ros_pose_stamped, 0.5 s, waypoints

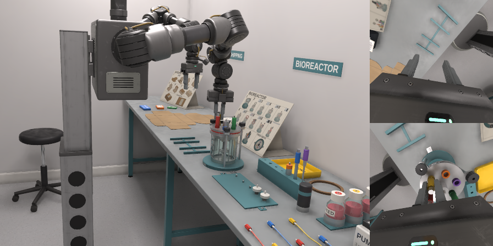R 498 23 211, 0 0 -100, 98 -17 0, 16. L 455 306 308, 0 0 -100, -92 -39 0, 60. Base. Camera -116 -1385 552, 30 92 -24, 95 -30 5
right_pose: {position: {x: 0.4983, y: 0.0231, z: 0.2113}, orientation: {x: 0.766, y: 0.642, z: 0.000, w: 0.002}}
right_gripper: {position: 0.0162}
left_pose: {position: {x: 0.4547, y: 0.3065, z: 0.3077}, orientation: {x: 0.834, y: -0.552, z: 0.000, w: 0.001}}
left_gripper: {position: 0.0599}
base: {forward: 0.0000, left: 0.0000, turn_left: 0.000}

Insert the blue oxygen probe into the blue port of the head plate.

right_pose: {position: {x: 0.4977, y: 0.0238, z: 0.2239}, orientation: {x: 0.766, y: 0.642, z: 0.000, w: 0.002}}
right_gripper: {position: 0.0272}
left_pose: {position: {x: 0.4545, y: 0.3063, z: 0.3079}, orientation: {x: 0.829, y: -0.559, z: 0.001, w: 0.001}}
base: {forward: 0.0004, left: 0.0000, turn_left: 0.000}
